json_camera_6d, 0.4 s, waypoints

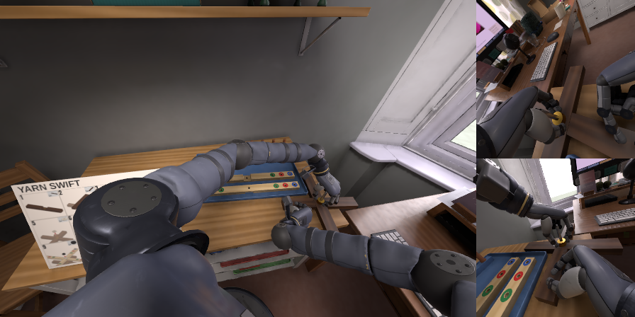R 239 194 673, -1 -12 99, 100 -3 1, 1, tips 19 34 123, 17 56 124, 6 44 73, -10 41 65, -21 39 58. L 355 178 678, 0 72 69, -72 -47 50, 24, tips 17 -26 124, 24 -64 125, 6 -66 125, -10 -43 56, -22 -42 51. Base. Head 46 44. Camera 638, 0 -72 -69
{"right": {"position": [0.239, 0.194, 0.673], "rotation": [-0.026, -0.993, -0.118, 1.000, -0.027, 0.008], "gripper": 0.001, "thumb": [0.019, 0.034, 0.123], "index": [0.017, 0.056, 0.124], "middle": [0.006, 0.044, 0.073], "ring": [-0.010, 0.041, 0.065], "little": [-0.021, 0.039, 0.058]}, "left": {"position": [0.355, 0.178, 0.678], "rotation": [-0.689, 0.500, -0.524, -0.725, -0.474, 0.500], "gripper": 0.024, "thumb": [0.017, -0.026, 0.124], "index": [0.024, -0.064, 0.125], "middle": [0.006, -0.066, 0.125], "ring": [-0.010, -0.043, 0.056], "little": [-0.022, -0.042, 0.051]}, "base": [0.000, 0.000, 0.000], "head": [0.803, 0.763]}

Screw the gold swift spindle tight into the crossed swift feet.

{"right": {"position": [0.237, 0.203, 0.680], "rotation": [-0.019, -0.995, -0.097, 1.000, -0.021, 0.019], "gripper": 0.006, "thumb": [0.015, 0.032, 0.124], "index": [0.015, 0.061, 0.125], "middle": [0.006, 0.044, 0.073], "ring": [-0.010, 0.041, 0.065], "little": [-0.021, 0.039, 0.058]}, "left": {"position": [0.356, 0.177, 0.681], "rotation": [-0.219, 0.675, -0.705, -0.976, -0.153, 0.156], "gripper": 0.034, "thumb": [0.016, -0.022, 0.124], "index": [0.024, -0.071, 0.125], "middle": [0.006, -0.072, 0.125], "ring": [-0.010, -0.042, 0.060], "little": [-0.021, -0.040, 0.056]}, "base": [0.000, 0.000, 0.000], "head": [0.802, 0.763]}
